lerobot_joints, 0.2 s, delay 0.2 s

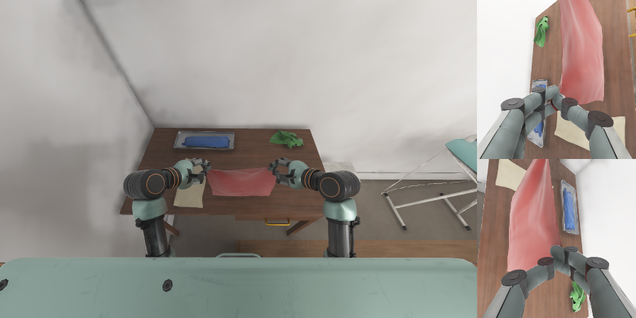R joints -14 3 141 31 -84 0, 432 -111 1126, 59 47 -66, 74 0 67, 0, tips 0 1 143, 12 0 145, -12 7 146. L joints -13 -11 142 18 -91 -10, 432 141 1122, 60 -43 -68, -75 0 -67, 0, tips 0 3 145, 12 -5 147, -12 -5 147. Torso joints 877. Base. Head 0 55. Camera 124 28 1630, 57 -1 -82, 0 -100 2
{"right_j1.pos": -13.7, "right_j2.pos": 3.1, "right_j3.pos": 140.7, "right_j4.pos": 30.7, "right_j5.pos": -84.1, "right_j6.pos": 0.0, "right_grip.pos": 0, "right_thumb_x.pos": 0.0, "right_thumb_y.pos": 1.2, "right_thumb_z.pos": 142.8, "right_index_x.pos": 11.5, "right_index_y.pos": -0.2, "right_index_z.pos": 145.2, "right_middle_x.pos": -11.5, "right_middle_y.pos": 6.9, "right_middle_z.pos": 146.1, "left_j1.pos": -13.4, "left_j2.pos": -10.8, "left_j3.pos": 142.0, "left_j4.pos": 18.3, "left_j5.pos": -90.7, "left_j6.pos": -10.0, "left_grip.pos": 0, "left_thumb_x.pos": 0.0, "left_thumb_y.pos": 3.1, "left_thumb_z.pos": 145.1, "left_index_x.pos": 11.5, "left_index_y.pos": -4.6, "left_index_z.pos": 146.9, "left_middle_x.pos": -11.5, "left_middle_y.pos": -4.7, "left_middle_z.pos": 146.7, "t1.pos": 876.9, "forward.pos": 0.0, "left.pos": 0.0, "turn_left.pos": 0.0, "pan.pos": 0.1, "tilt.pos": 54.9}

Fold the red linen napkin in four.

{"right_j1.pos": -13.8, "right_j2.pos": 2.5, "right_j3.pos": 140.8, "right_j4.pos": 30.4, "right_j5.pos": -84.4, "right_j6.pos": -0.5, "right_grip.pos": 0, "right_thumb_x.pos": 0.0, "right_thumb_y.pos": 11.4, "right_thumb_z.pos": 136.9, "right_index_x.pos": 11.5, "right_index_y.pos": -8.5, "right_index_z.pos": 140.5, "right_middle_x.pos": -11.5, "right_middle_y.pos": -3.7, "right_middle_z.pos": 141.3, "left_j1.pos": -13.4, "left_j2.pos": -10.6, "left_j3.pos": 142.0, "left_j4.pos": 18.4, "left_j5.pos": -90.7, "left_j6.pos": -9.8, "left_grip.pos": 0, "left_thumb_x.pos": 0.0, "left_thumb_y.pos": -11.6, "left_thumb_z.pos": 137.3, "left_index_x.pos": 11.5, "left_index_y.pos": 8.7, "left_index_z.pos": 140.3, "left_middle_x.pos": -11.5, "left_middle_y.pos": 7.0, "left_middle_z.pos": 140.9, "t1.pos": 876.9, "forward.pos": 0.0, "left.pos": 0.0, "turn_left.pos": 0.0, "pan.pos": 0.1, "tilt.pos": 54.9}
